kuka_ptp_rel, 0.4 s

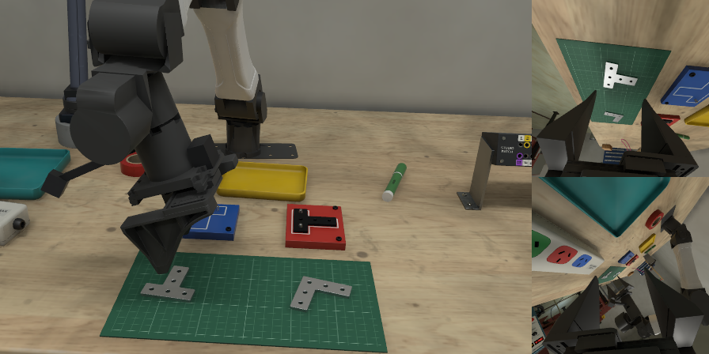R joints 21 -7 126 36 38 -23, 275 -88 929, -3 83 -56, -81 30 50, 75. L joints 15 33 76 73 110 93, 457 211 876, 6 34 -94, -98 21 2, 75. Camera 998 285 1231, -89 6 -44, 5 100 2

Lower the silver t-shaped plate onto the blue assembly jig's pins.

L: PTP_REL {A1 0.20, A2 0.02, A3 5.97, A4 -8.13, A5 0.63, A6 -1.35}
